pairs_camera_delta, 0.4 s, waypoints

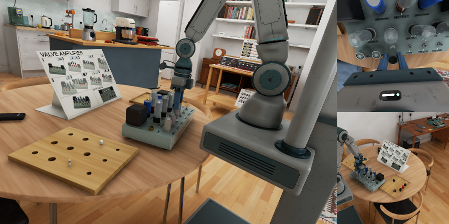R 38 -28 838, -12 93 36, 34 -30 89, 26. Base. Camera 1128, 13 -93 -35

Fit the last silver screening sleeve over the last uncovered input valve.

position x=-3 y=+23 z=+8 rotation rx=-0.6 ry=+0.2 rz=+0.4 grip=-10 | base forward=+0 left=+0 turn_left=+0.0
